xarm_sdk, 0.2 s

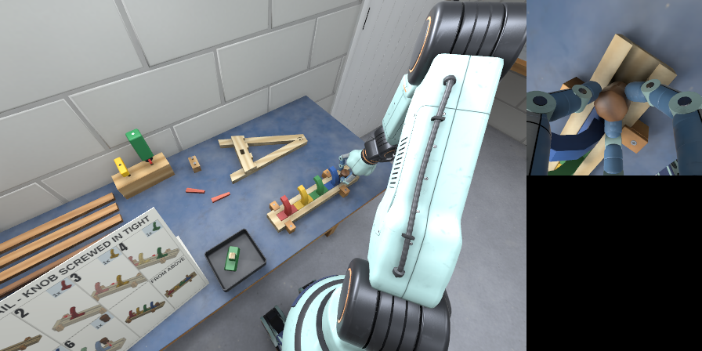R 315 -353 49, 30 1 -95, -95 -5 -30, 28, tips 0 -23 147, 18 10 146, -20 10 145. Base. Camera 34 173 760, 50 -30 -82, -51 -86 0
arm.set_servo_cartesian([314.9, -352.5, 49.4, -162.3, -0.2, -87.0])
arm.set_gripper_position(165)
arm.move_thumb(0.0, -22.6, 147.0)
arm.move_index(18.1, 9.7, 145.6)
arm.move_middle(-19.9, 10.2, 145.3)
base.move(0.0, 0.0, 0.0)

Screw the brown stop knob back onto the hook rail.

arm.set_servo_cartesian([317.1, -350.7, 49.4, -161.5, 0.0, -84.7])
arm.set_gripper_position(172)
arm.move_thumb(0.0, -25.2, 147.0)
arm.move_index(19.6, 10.1, 145.6)
arm.move_middle(-21.9, 10.6, 145.3)
base.move(-0.2, -0.1, 0.0)
